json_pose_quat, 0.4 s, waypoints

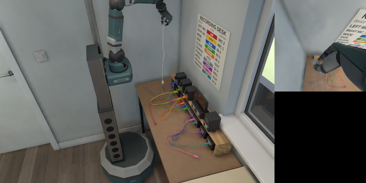R 496 260 632, -18 50 -85, 84 -37 -40, 7, tips 16 32 124, 15 63 125, 7 45 63. Base. Camera -11 -1329 1219, 11 79 -60, 97 -21 -9
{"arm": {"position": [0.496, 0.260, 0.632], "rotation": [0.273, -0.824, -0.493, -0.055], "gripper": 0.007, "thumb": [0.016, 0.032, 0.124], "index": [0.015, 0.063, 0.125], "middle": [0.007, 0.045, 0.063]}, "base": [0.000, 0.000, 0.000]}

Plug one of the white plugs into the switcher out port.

{"arm": {"rotation": [0.274, -0.825, -0.491, -0.060], "gripper": 0.000, "thumb": [0.017, 0.041, 0.122], "index": [0.017, 0.053, 0.123]}}
